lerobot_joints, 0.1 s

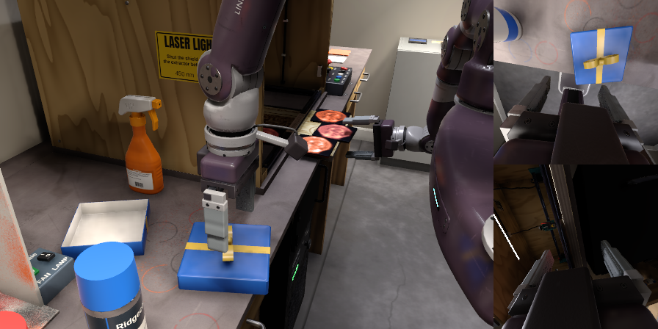R joints 84 83 31 51 -81 -76 103, 318 -595 11, 98 -10 -20, -20 1 -98, 94. L joints -20 36 12 109 0 23 20, 409 60 139, 0 0 -100, 0 -100 0, 94. Torso joints 819. Camera 216 514 501, 31 -82 -47, -93 -36 1
{"right_j1.pos": 84.1, "right_j2.pos": 83.5, "right_j3.pos": 31.5, "right_j4.pos": 51.5, "right_j5.pos": -81.2, "right_j6.pos": -76.3, "right_j7.pos": 103.1, "right_grip.pos": 100, "left_j1.pos": -20.1, "left_j2.pos": 36.2, "left_j3.pos": 12.2, "left_j4.pos": 109.1, "left_j5.pos": 0.0, "left_j6.pos": 22.6, "left_j7.pos": 20.0, "left_grip.pos": 100, "t1.pos": 818.6}

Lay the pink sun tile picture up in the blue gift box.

{"right_j1.pos": 85.3, "right_j2.pos": 89.4, "right_j3.pos": 29.3, "right_j4.pos": 46.9, "right_j5.pos": -80.7, "right_j6.pos": -84.0, "right_j7.pos": 103.7, "right_grip.pos": 100, "left_j1.pos": -20.1, "left_j2.pos": 36.2, "left_j3.pos": 12.2, "left_j4.pos": 109.1, "left_j5.pos": 0.0, "left_j6.pos": 22.5, "left_j7.pos": 20.0, "left_grip.pos": 100, "t1.pos": 818.7}
